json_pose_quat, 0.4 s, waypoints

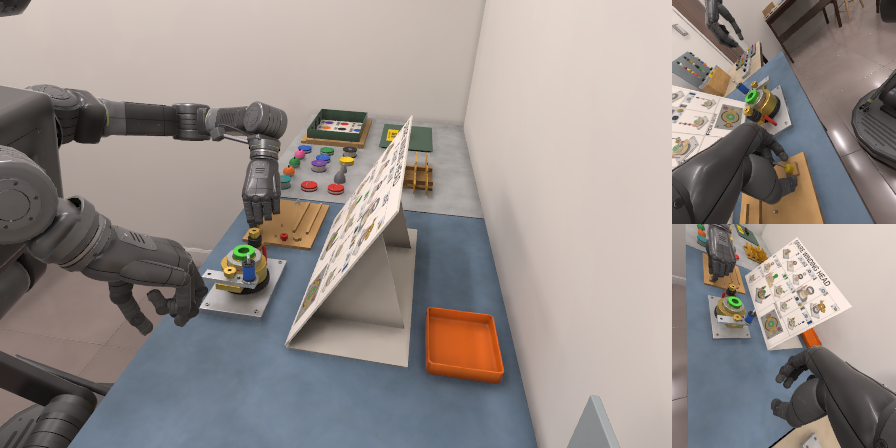R 431 -288 163, 0 1 -100, 83 56 0, 22, tips 15 28 125, 24 65 125, 6 65 126, -10 40 66, -21 39 59. L 471 156 34, 0 0 -100, 2 100 0, 12, tips 15 -28 124, 15 -66 125, 6 -44 74, -10 -40 66, -21 -39 60. Base. Camera 619 -703 533, 2 87 -50, 100 -1 3
{"right": {"position": [0.431, -0.288, 0.163], "rotation": [0.003, -0.468, -0.884, -0.001], "gripper": 0.022, "thumb": [0.015, 0.028, 0.125], "index": [0.024, 0.065, 0.125], "middle": [0.006, 0.065, 0.126], "ring": [-0.010, 0.040, 0.066], "little": [-0.021, 0.039, 0.059]}, "left": {"position": [0.471, 0.156, 0.034], "rotation": [0.002, 0.008, 1.000, -0.001], "gripper": 0.012, "thumb": [0.015, -0.028, 0.124], "index": [0.015, -0.066, 0.125], "middle": [0.006, -0.044, 0.074], "ring": [-0.010, -0.040, 0.066], "little": [-0.021, -0.039, 0.060]}, "base": [0.000, 0.000, 0.000]}

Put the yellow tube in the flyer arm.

{"right": {"index": [0.023, 0.065, 0.126], "ring": [-0.010, 0.040, 0.065]}, "left": {"position": [0.472, 0.156, 0.032], "rotation": [0.003, 0.008, 1.000, -0.001], "gripper": 0.007, "thumb": [0.015, -0.033, 0.124], "index": [0.015, -0.064, 0.125], "little": [-0.021, -0.040, 0.059]}}
